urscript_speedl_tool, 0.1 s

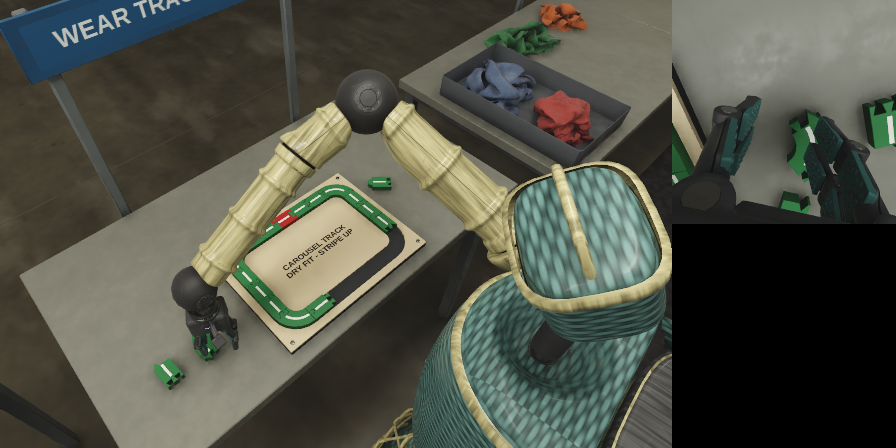R -270 1022 481, 1 100 0, -98 1 -22, 57. Base. Camera 1090, 0 78 63, 100 0 0

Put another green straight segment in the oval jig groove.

speedl(in_tool([0.034, 0.246, 0.004, 0.01, 0.00, -0.97]), a=5)
rq_move(125)
set_base([0.000, 0.000, 0.00])
